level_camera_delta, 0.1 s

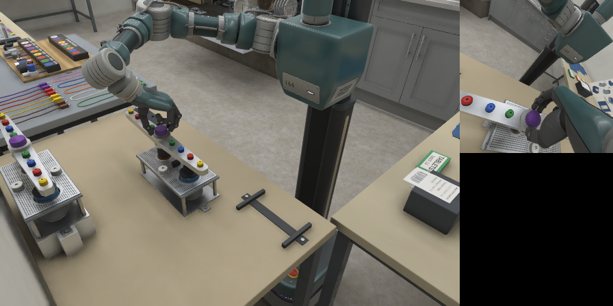R -189 492 763, 1 100 1, 89 -1 46, 36, tips 15 21 124, 23 72 126, 7 72 125, -10 41 66, -21 39 59. Base. Camera 1458, -1 60 80, 100 1 0

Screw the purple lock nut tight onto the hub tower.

R500499500500510500493t500504500i500495500m500495500r500500500l500500500 B500500500
